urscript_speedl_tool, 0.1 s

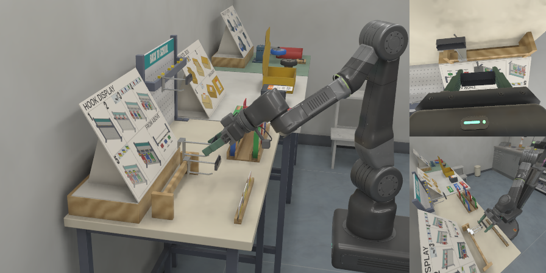R 22 560 1407, -75 64 17, -22 0 -98, 68. Base. Camera 1508, 0 35 94, 100 -1 0

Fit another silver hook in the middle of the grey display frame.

speedl(in_tool([-0.064, -0.210, -0.044, -0.06, 0.02, -0.01]), a=5)
rq_move(121)
set_base([0.000, 0.000, 0.00])
